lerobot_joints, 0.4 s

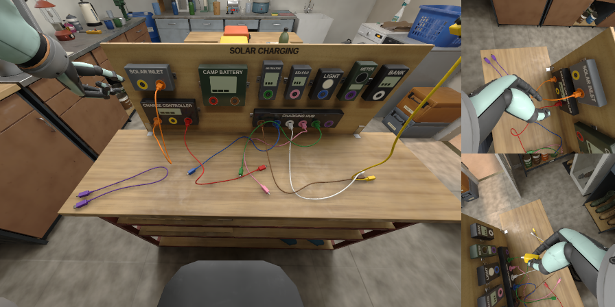R joints 154 90 -101 110 162 -143 -107, 410 -328 456, 80 4 -59, -47 -56 -68, 1, tips 13 29 104, 14 47 106, 6 38 52. L joints 112 95 -79 120 -112 87 -31, 500 269 330, 70 -55 -46, 0 -64 77, 10, tips 13 -23 105, 12 -56 105, 5 -36 62. Torso joints 242. Base. Head 0 42. Camera 141 0 503, 64 0 -76, 0 -100 0
{"right_j1.pos": 154.0, "right_j2.pos": 90.5, "right_j3.pos": -100.8, "right_j4.pos": 110.1, "right_j5.pos": 162.2, "right_j6.pos": -142.8, "right_j7.pos": -106.9, "right_grip.pos": 1, "right_thumb_x.pos": 12.7, "right_thumb_y.pos": 29.3, "right_thumb_z.pos": 104.1, "right_index_x.pos": 13.5, "right_index_y.pos": 47.2, "right_index_z.pos": 105.7, "right_middle_x.pos": 5.6, "right_middle_y.pos": 38.0, "right_middle_z.pos": 52.4, "left_j1.pos": 112.1, "left_j2.pos": 95.3, "left_j3.pos": -79.3, "left_j4.pos": 120.3, "left_j5.pos": -112.1, "left_j6.pos": 86.7, "left_j7.pos": -31.1, "left_grip.pos": 13, "left_thumb_x.pos": 12.9, "left_thumb_y.pos": -23.1, "left_thumb_z.pos": 104.7, "left_index_x.pos": 12.4, "left_index_y.pos": -56.1, "left_index_z.pos": 105.0, "left_middle_x.pos": 5.2, "left_middle_y.pos": -36.0, "left_middle_z.pos": 61.7, "t1.pos": 241.5, "forward.pos": 0.0, "left.pos": 0.0, "turn_left.pos": 0.0, "pan.pos": 0.0, "tilt.pos": 42.5}

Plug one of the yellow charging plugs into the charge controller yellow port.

{"right_j1.pos": 153.2, "right_j2.pos": 88.9, "right_j3.pos": -87.5, "right_j4.pos": 93.9, "right_j5.pos": 162.2, "right_j6.pos": -141.0, "right_j7.pos": -126.8, "right_grip.pos": 0, "right_thumb_x.pos": 16.7, "right_thumb_y.pos": 56.2, "right_thumb_z.pos": 91.6, "right_index_x.pos": 18.9, "right_index_y.pos": 20.8, "right_index_z.pos": 91.7, "right_middle_x.pos": 5.6, "right_middle_y.pos": 38.0, "right_middle_z.pos": 52.3, "left_j1.pos": 112.1, "left_j2.pos": 95.3, "left_j3.pos": -79.3, "left_j4.pos": 120.3, "left_j5.pos": -112.1, "left_j6.pos": 86.7, "left_j7.pos": -31.1, "left_grip.pos": 12, "left_thumb_x.pos": 13.3, "left_thumb_y.pos": -23.9, "left_thumb_z.pos": 104.0, "left_index_x.pos": 12.8, "left_index_y.pos": -56.6, "left_index_z.pos": 105.3, "left_middle_x.pos": 4.7, "left_middle_y.pos": -36.4, "left_middle_z.pos": 61.5, "t1.pos": 241.5, "forward.pos": 0.0, "left.pos": 0.0, "turn_left.pos": 0.0, "pan.pos": 0.0, "tilt.pos": 42.4}
